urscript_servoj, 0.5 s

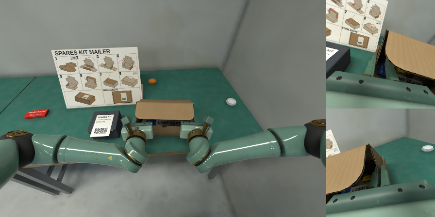R joints 73 32 -111 114 12 -109 150, 530 -121 908, 98 -2 -21, -3 -100 -7, 4. L joints 65 29 -102 112 11 -109 142, 528 97 904, 97 3 -23, 5 -100 6, 26. Torso joints 315. Base. Head 0 47. Camera 154 0 1351, 68 0 -73, 0 -100 0
servoj([1.2740, 0.5557, -1.9459, 1.9968, 0.2149, -1.9050, 2.6143]) # right
rq_move(245) # right
servoj([1.1388, 0.5041, -1.7865, 1.9574, 0.1849, -1.9028, 2.4761]) # left
rq_move(196) # left
set_torso([0.315])
set_base([0.000, 0.000, 0.0000])
set_head([0.0009, 0.8192])

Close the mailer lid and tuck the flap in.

servoj([1.2768, 0.5540, -1.9437, 1.9923, 0.2311, -1.8998, 2.6052]) # right
rq_move(244) # right
servoj([1.0565, 0.5248, -1.7603, 2.1078, 0.2052, -2.0812, 2.4857]) # left
set_base([0.000, 0.000, 0.0004])
set_head([0.0008, 0.8208])
